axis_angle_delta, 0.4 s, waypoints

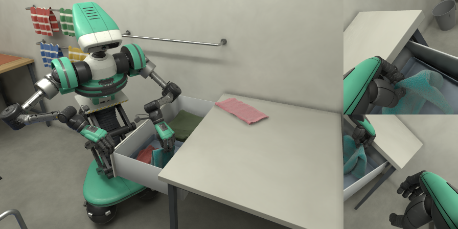R 526 -195 281, 13 11 -99, 75 64 17, 43, tips 15 18 125, 21 76 126, 4 75 125, -13 76 122, -27 78 109. L 559 85 175, 0 0 -100, -100 -5 0, 3, tips 13 -43 122, 22 -60 126, 3 -63 127, -12 -52 122, -28 -53 109. Base. Camera 1454 -457 976, -72 48 -50, 57 82 -4

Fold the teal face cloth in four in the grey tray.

right position: 0.0 0.0 0.0; gripper: 4.3; thumb: 0.0 0.0 0.0; index: 0.0 0.0 0.0; middle: 0.0 0.0 0.0; ring: 0.0 0.0 0.0; little: 0.0 -0.1 0.0
left position: -3.2 -1.3 -0.1; rotation: 0.01 0.05 -1.00 6.7; gripper: 0.0; thumb: 0.8 -3.6 -2.2; index: -0.2 2.6 -1.2; middle: 0.2 1.7 -0.8; ring: 0.0 0.1 -0.1; little: 0.0 0.0 0.0
base: 0.0 0.0 0.0
